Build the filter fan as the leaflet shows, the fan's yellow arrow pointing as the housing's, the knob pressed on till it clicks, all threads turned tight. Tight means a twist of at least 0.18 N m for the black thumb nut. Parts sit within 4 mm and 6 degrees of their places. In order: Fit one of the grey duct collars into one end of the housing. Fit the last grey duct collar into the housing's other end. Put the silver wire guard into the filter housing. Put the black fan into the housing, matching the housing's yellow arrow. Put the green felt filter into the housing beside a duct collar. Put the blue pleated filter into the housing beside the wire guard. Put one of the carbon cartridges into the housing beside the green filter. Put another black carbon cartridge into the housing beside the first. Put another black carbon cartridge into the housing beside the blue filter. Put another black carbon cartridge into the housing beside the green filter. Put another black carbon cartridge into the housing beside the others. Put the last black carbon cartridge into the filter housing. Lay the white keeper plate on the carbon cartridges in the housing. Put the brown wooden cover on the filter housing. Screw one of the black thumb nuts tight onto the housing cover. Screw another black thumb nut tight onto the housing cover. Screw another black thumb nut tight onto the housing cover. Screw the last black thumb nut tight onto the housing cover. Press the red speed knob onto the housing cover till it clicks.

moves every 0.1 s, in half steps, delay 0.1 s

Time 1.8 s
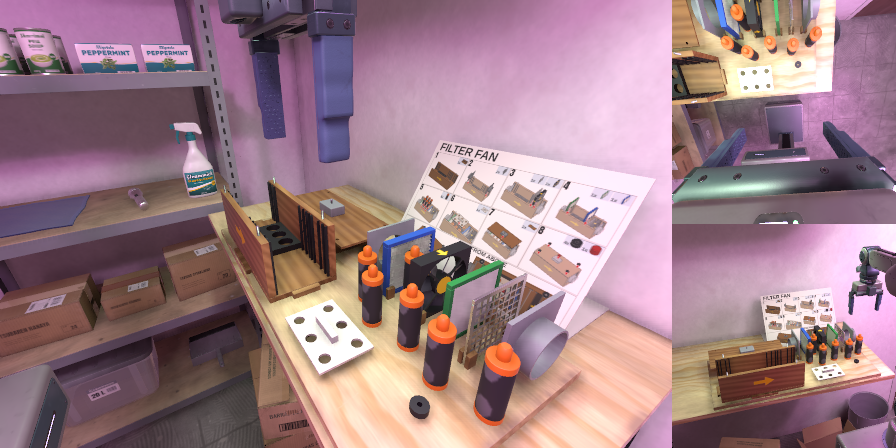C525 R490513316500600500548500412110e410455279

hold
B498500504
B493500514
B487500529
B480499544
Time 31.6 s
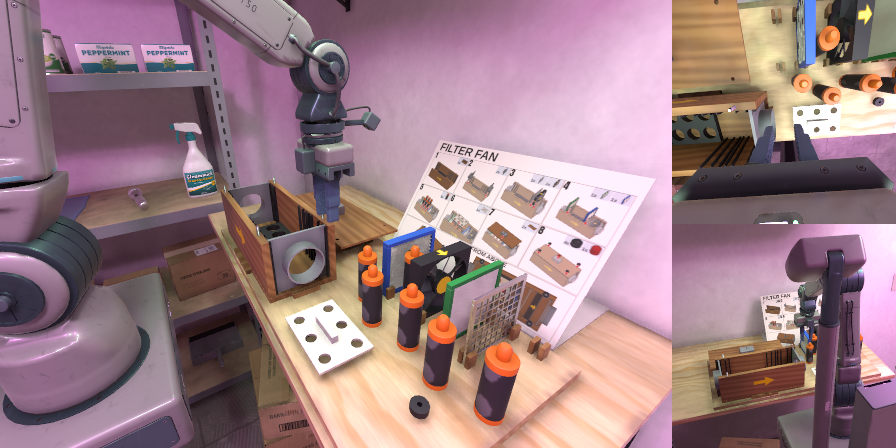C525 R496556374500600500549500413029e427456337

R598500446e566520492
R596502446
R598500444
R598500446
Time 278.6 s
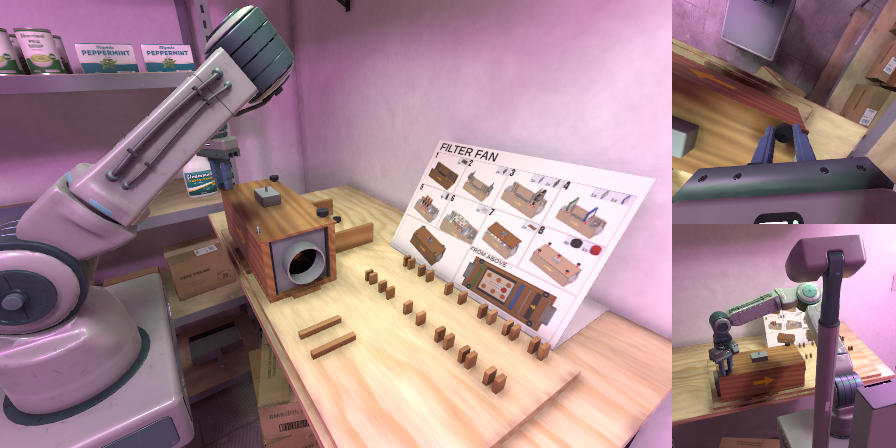C525 R424563447501600499421501561025e468491372

R500500500502612500500
R500500500500612500500e461460491
R500502500500614500500
R500502500500614500500
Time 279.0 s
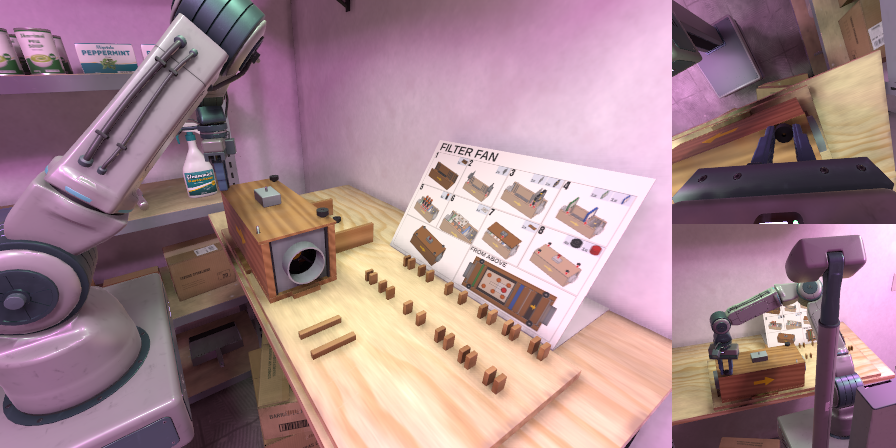C525 R424563447501600499491501600025e460482370

R500502500500614500500e457466492
R500502500500614498500
R500502500500614498500
R500502500500612500500e458474497
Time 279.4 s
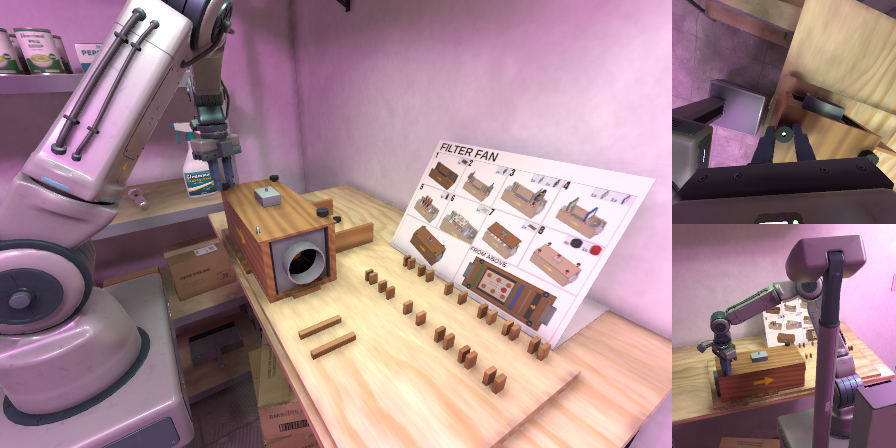C525 R424563447501600499568500574025e451475369

R500502500502612500500
R500502498500614498500
R500502498500614498500e464484499
R500502498500614500500
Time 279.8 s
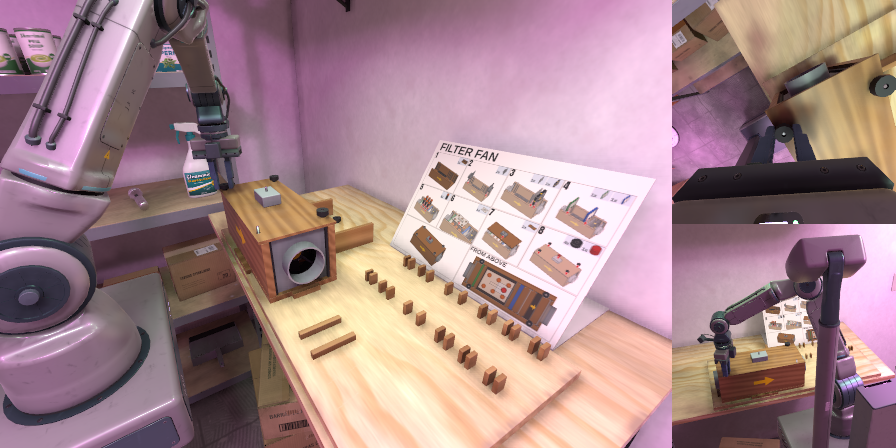C525 R424563447500600500600500500025e441469368

R500502498500612500500
R500502500500612500500
R500502500500614500500
R500504500500614498500
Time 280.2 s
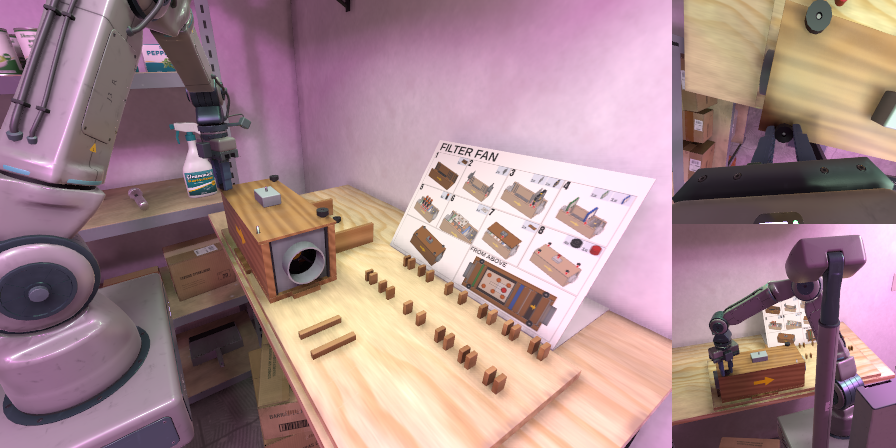C525 R424563447500600500568499426025e434467368

R500504500500614498500
R500504500500614500500e480494501
R500504500500612500500
R500504500500612500500
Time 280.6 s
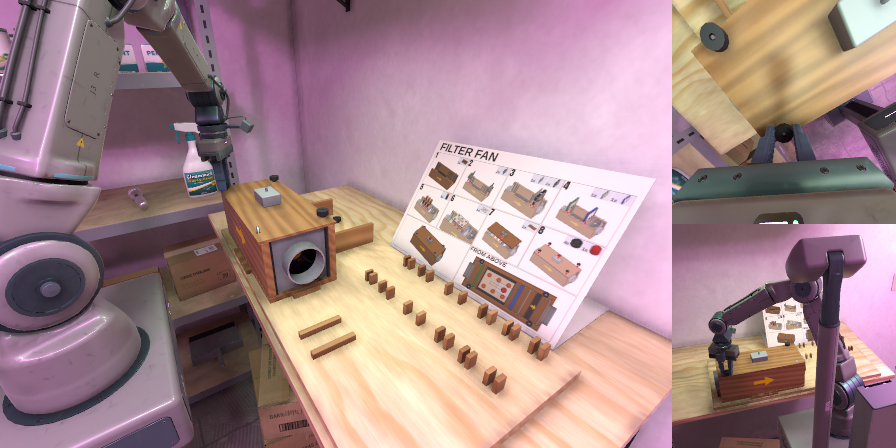C525 R424563447501600500491500400025e428465369

R500504500500614500500
R500504500500606498500
R500504500500566498500
R500504500500526500500
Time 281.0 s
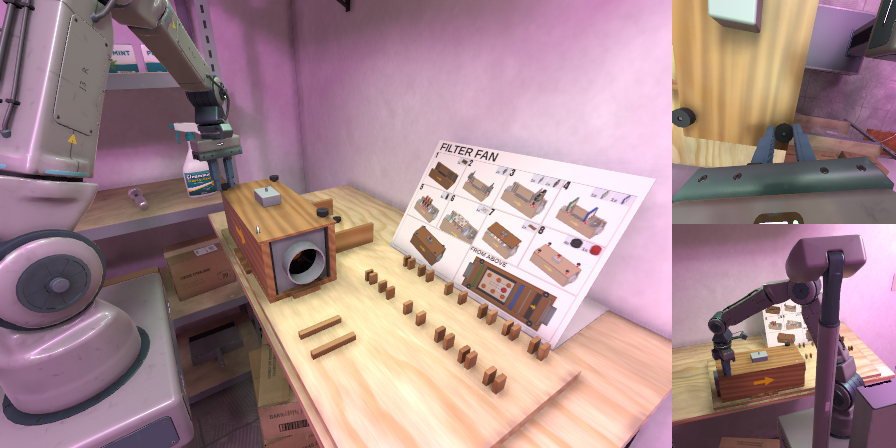C525 R424563447501600499422500438025e423464369

hold
hold
R500504500500498500510
hold
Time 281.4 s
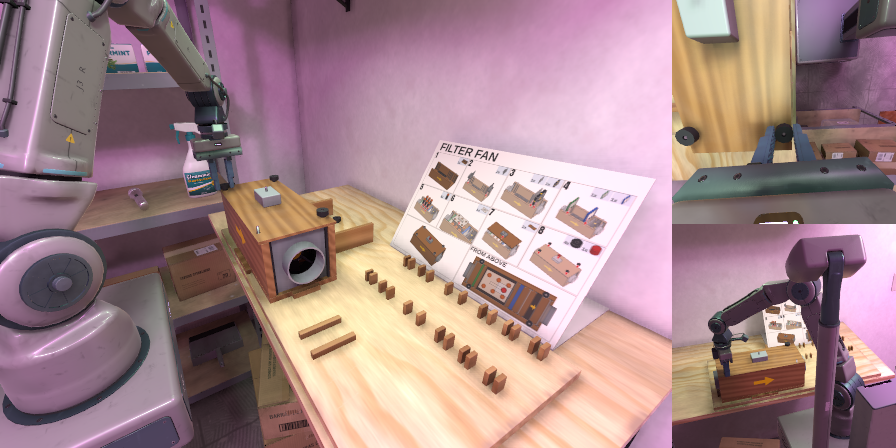C525 R424563447501600499415500448025e422464369

hold
hold
R500498500502490500500
R500500500500452500500
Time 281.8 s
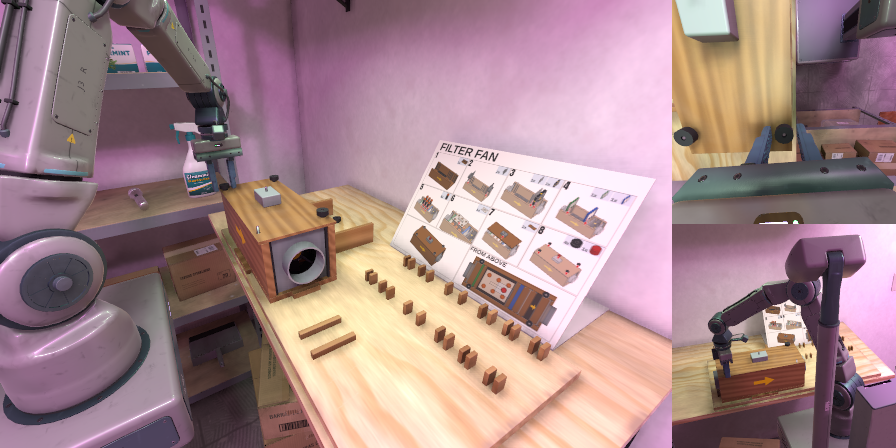C525 R424564447501600499415500448035e422464369

R500500498500412500500e523504497
R500500500500392500500
R500498500500388500500
R498500500498386500500
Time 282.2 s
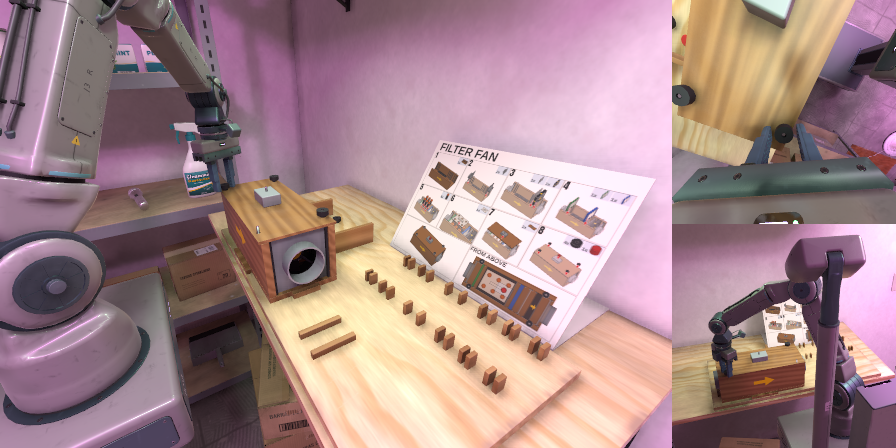C525 R424564447501600500453500412035e425464369

R500500500498386500500
R502500498500386500500
R500500498500386500500e535508496
R498500498500386500500
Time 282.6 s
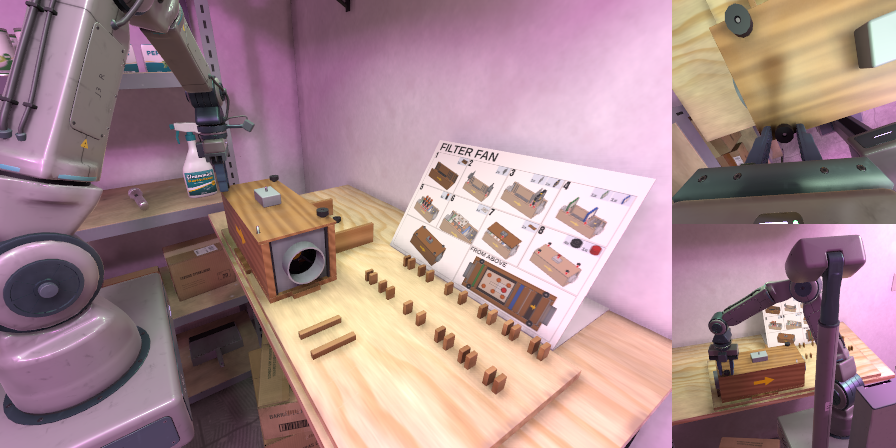C525 R424564447501600500534499406035e430466368

R500500500498388500500
R500500500498388500500
R500500500498386500500
R500500500500386502500e544518500
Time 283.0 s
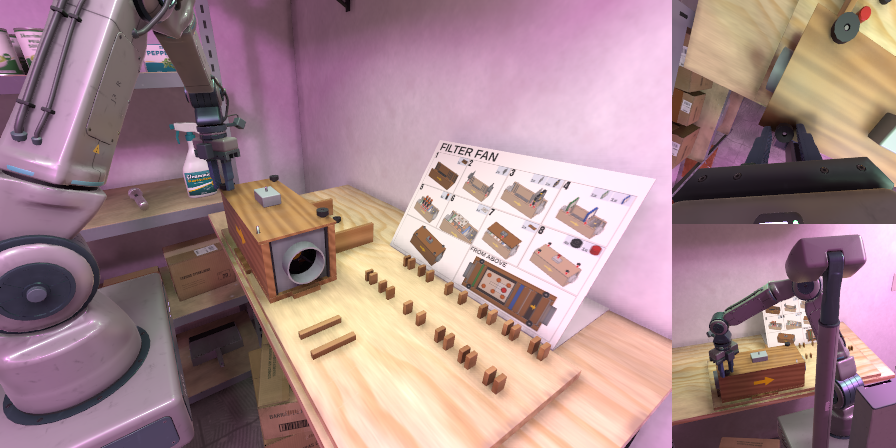C525 R424564447501600500592499461035e437468368

R500498500500386502500
R502500500500388500500
R500500500500388500500e544526504
R498500500498386500500
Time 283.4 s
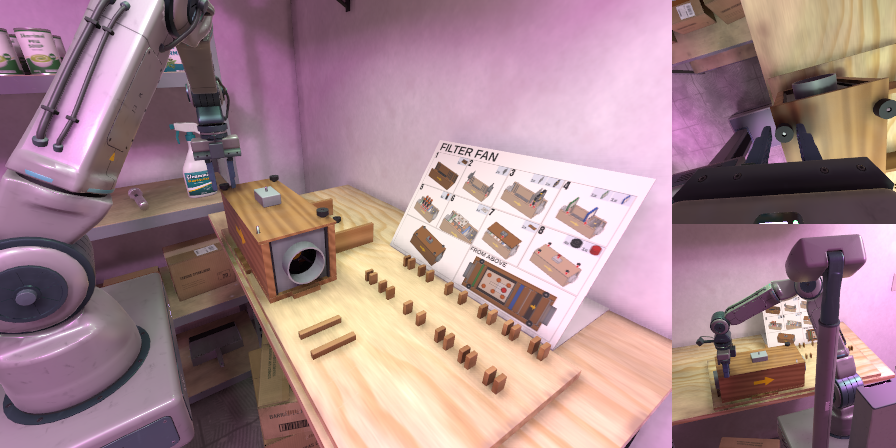C525 R424564447501600500591499542035e446472368

R500500500500386500500
R500500500500386500500e546534504
R500500498500388500500
R502500500500388500500e545540508
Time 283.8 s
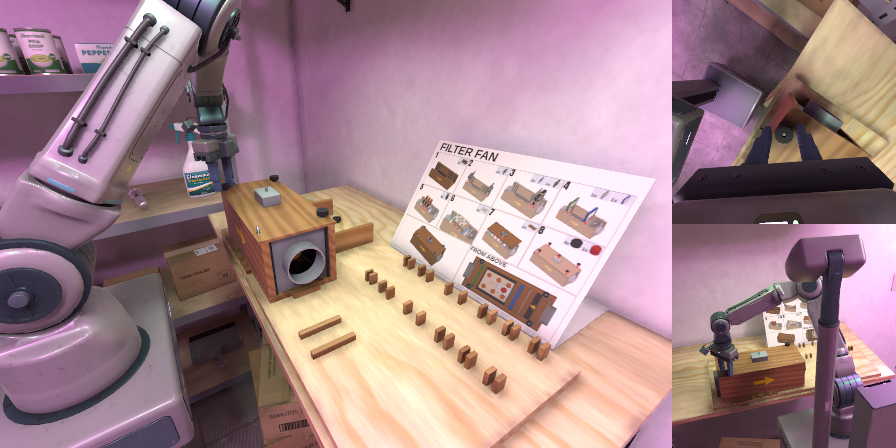C525 R424564447501600500530500595035e456478369

R500500500500386500500
R500500500500386500500
R500500500500386500500e539546511
R500500500500388500500
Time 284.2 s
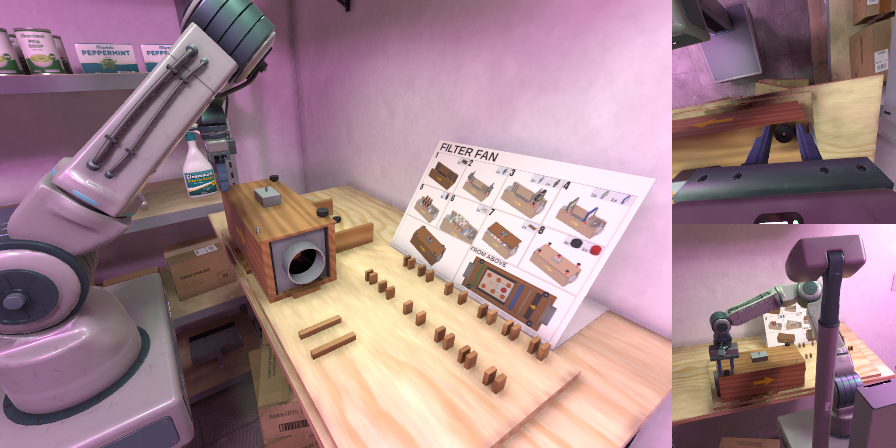C525 R424564447501600500450501586035e465487371

R500500500500388500500e535548513
R500500500500386498500
R500500498500394498500
R500500498500432500500
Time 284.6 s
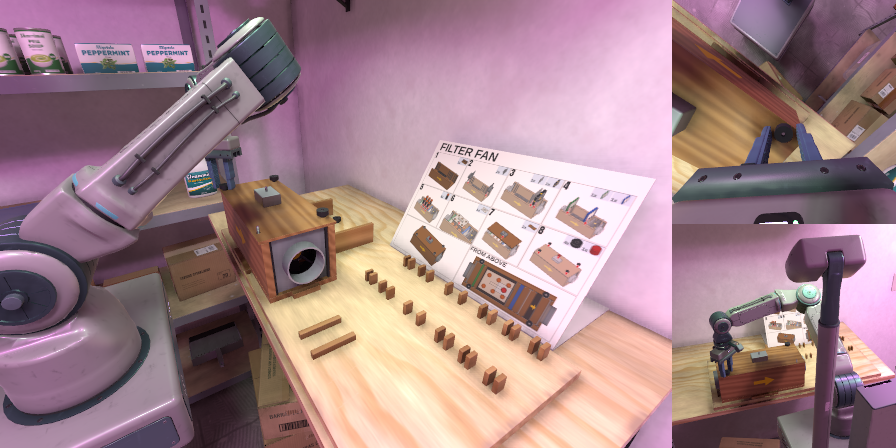C525 R424564447501600500402501521035e472496374

hold
hold
hold
R498500500500500500465
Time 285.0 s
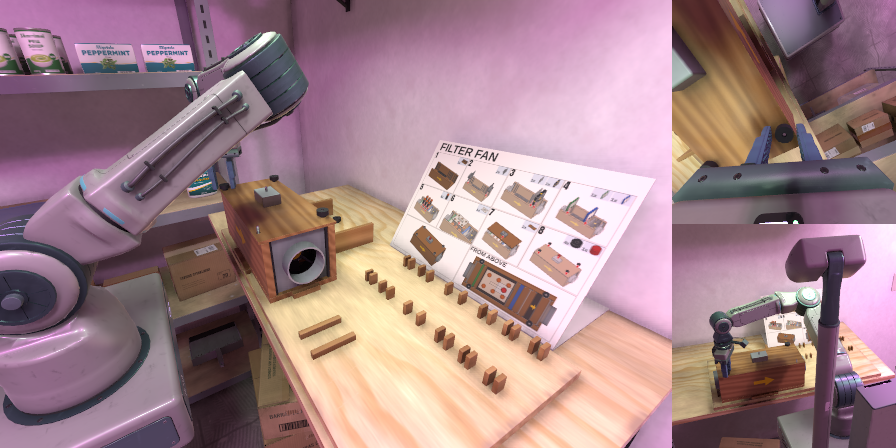C525 R424564446501600500400501491035e474499374

hold
hold
hold
R500500500500526500500e498498502
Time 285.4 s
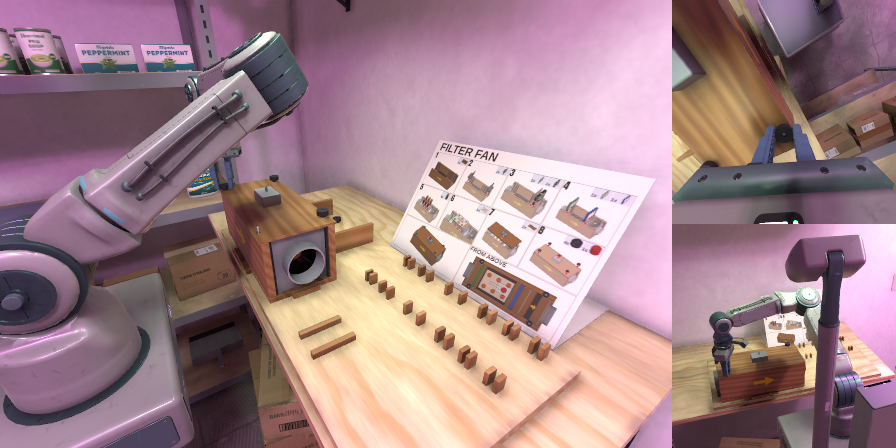C525 R424564446501600500400501491025e474499374

R500500500500570500500
R500500500500600500500
R500500500500612500500
R500500500500614500500e469458490
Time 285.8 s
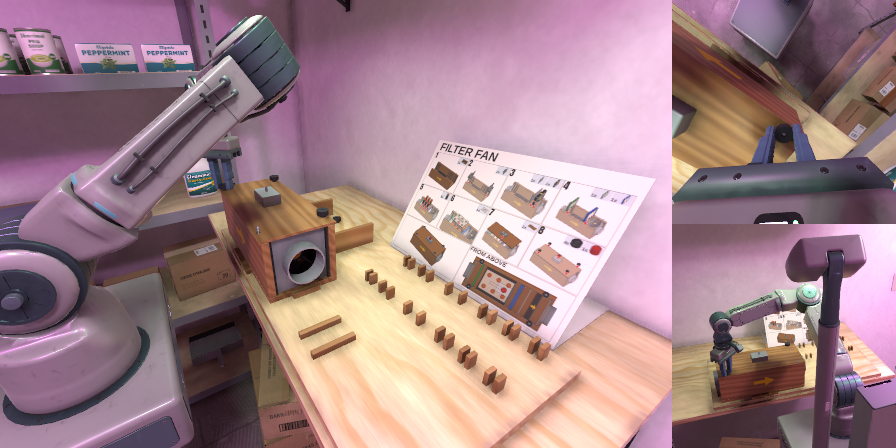C525 R424564446501600500410501543025e471495373

R500500500500614500500
R500500500500612500500
R500500500500614500500
R500502500500614500500e459460491
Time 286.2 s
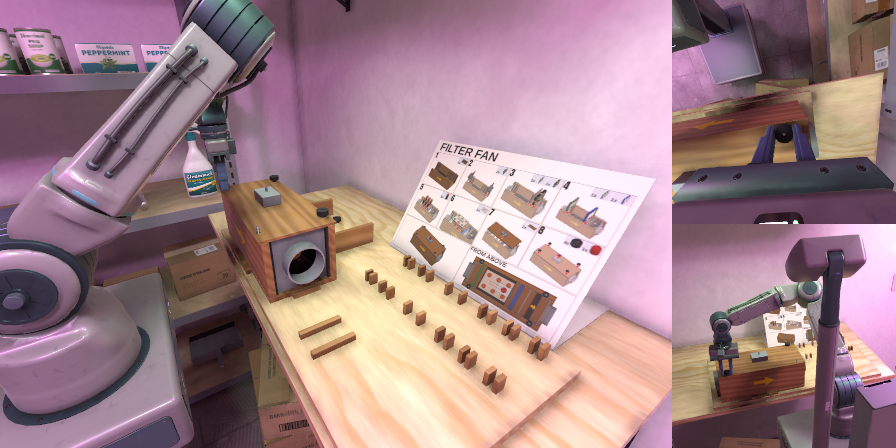C525 R424564447500600499470501596025e464486371

R500502500500614498500
R500502500500612498500e458466495
R500502498500612500500
R500502498500614500500
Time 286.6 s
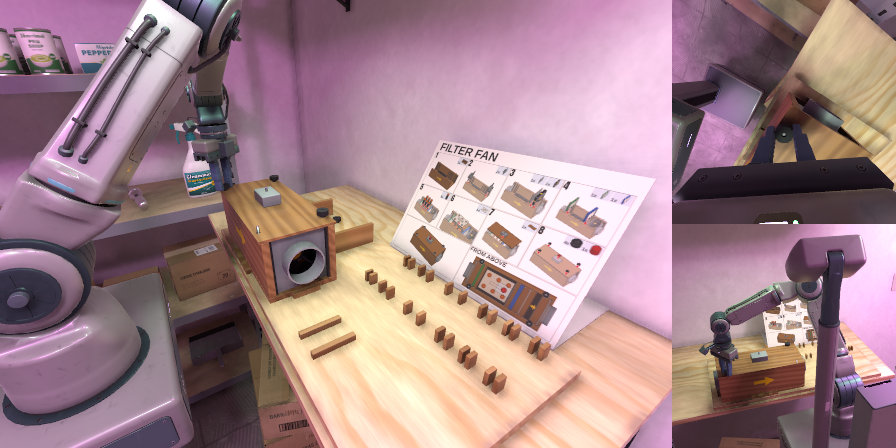C525 R424564447501600499551500586025e454477369

R500502498500614500500
R500502498500614498500e458476499
R500502498500614498500
R500502498500614500500
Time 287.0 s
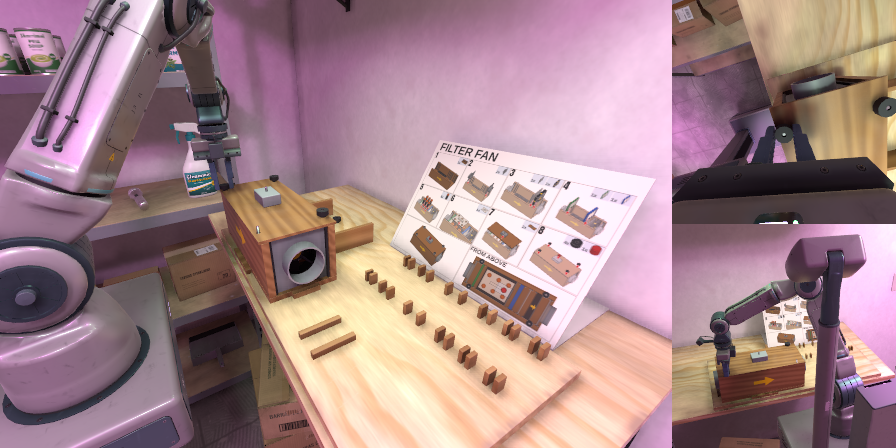C525 R424564447501600500598499520024e445471368

R498502498500612500500
R498502498500612500500
R498502498500614500500e467490502
R498502498500614500500
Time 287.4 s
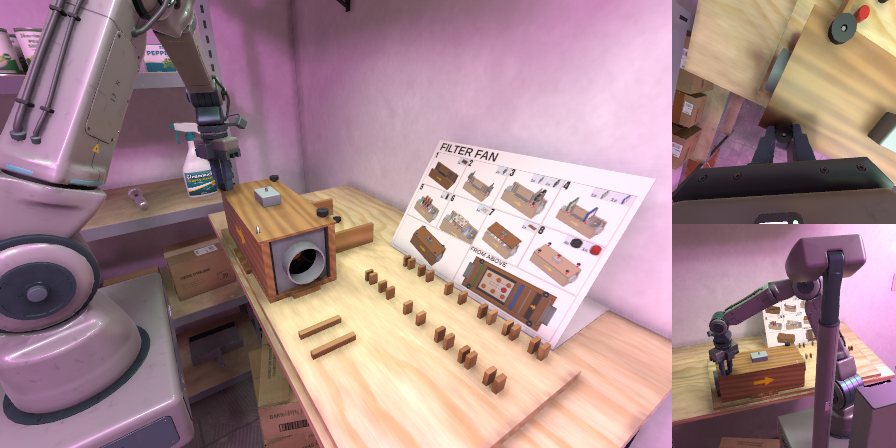C525 R424563447501600500581499442024e436467368

R498504498500612500500
R498504498500612500500
R498504498500614500500
R498504500500614500500
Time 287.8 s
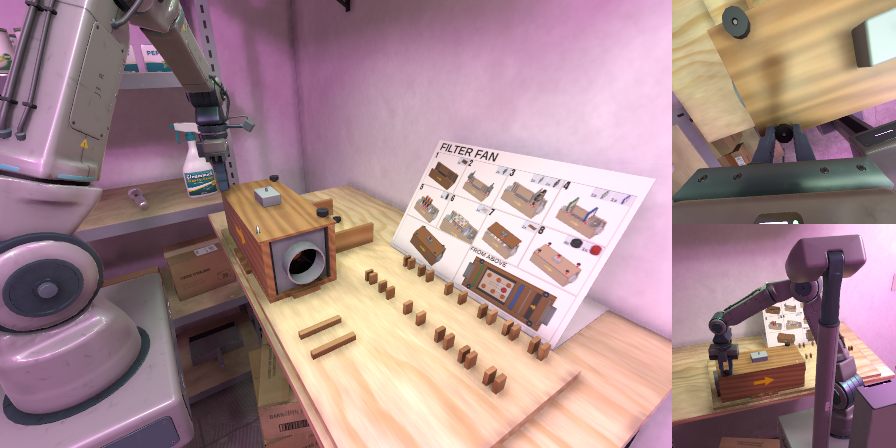C525 R424563447501600500512499401024e430465368

R498504500500612500500e480496501
R498504500502612500500
R498504500502614498500
R498504500500590498500
